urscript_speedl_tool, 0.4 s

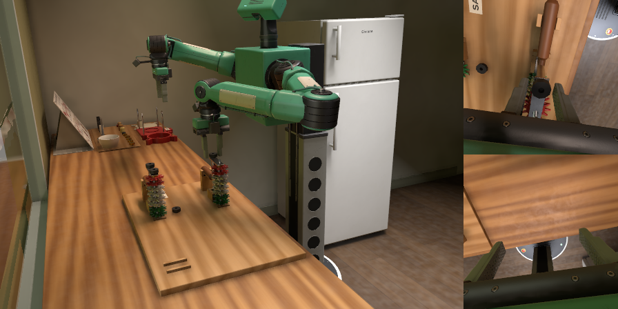R -295 270 1703, 0 100 0, -32 0 95, 110. L -78 401 1317, 2 100 -1, 93 -1 36, 37. Base. Camera 580, -1 30 96, 100 4 0

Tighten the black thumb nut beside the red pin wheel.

speedl(in_tool([0.000, 0.000, 0.000, 0.00, 0.00, 0.00]), a=5) # right
rq_move(0) # right
speedl(in_tool([0.000, -0.001, 0.000, -0.01, 0.01, -0.35]), a=5) # left
rq_move(255) # left
set_base([0.000, 0.000, 0.000])
